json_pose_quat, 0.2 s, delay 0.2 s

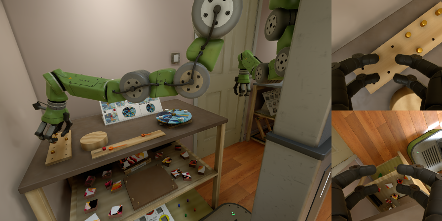R 369 -414 925, 0 0 -100, -86 51 0, 30, tips 18 -23 131, 18 23 131, -18 23 131, -18 -23 131. L 496 669 913, 23 30 -93, 80 -61 1, 23, tips 19 20 131, 18 -20 131, -18 -19 131, -18 19 131. Base. Camera -230 537 1211, 81 -47 -34, -51 -86 -5
{"right": {"position": [0.369, -0.414, 0.925], "rotation": [0.002, -0.496, 0.868, 0.000], "gripper": 0.030, "thumb": [0.018, -0.023, 0.131], "index": [0.018, 0.023, 0.131], "middle": [-0.018, 0.023, 0.131], "ring": [-0.018, -0.023, 0.131]}, "left": {"position": [0.496, 0.669, 0.913], "rotation": [0.082, -0.879, -0.436, -0.172], "gripper": 0.023, "thumb": [0.019, 0.020, 0.131], "index": [0.018, -0.020, 0.131], "middle": [-0.018, -0.019, 0.131], "ring": [-0.018, 0.019, 0.131]}, "base": [0.000, 0.000, 0.000]}

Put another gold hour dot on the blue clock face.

{"right": {"position": [0.369, -0.414, 0.926], "rotation": [0.001, -0.496, 0.868, 0.000], "index": [0.018, 0.023, 0.130], "middle": [-0.018, 0.023, 0.130], "ring": [-0.018, -0.022, 0.131]}, "left": {"position": [0.496, 0.710, 0.890], "rotation": [0.106, -0.861, -0.457, -0.198], "ring": [-0.018, 0.019, 0.130]}}
